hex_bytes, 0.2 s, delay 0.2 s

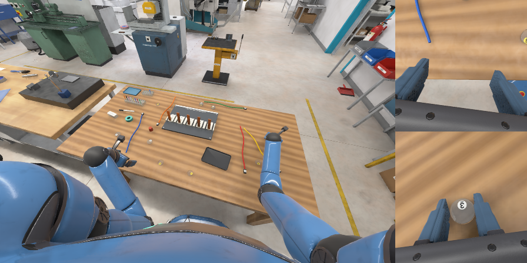R 523 748 526, 49 71 50, 71 0 -70, 38. L -379 631 323, -6 90 43, 85 27 -44, 94. Base. Head 8 52. Camera 766, 0 78 62, 100 0 0

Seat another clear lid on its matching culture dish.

8CC7EE6C98098077F69F9800800800800800800000800800800800800
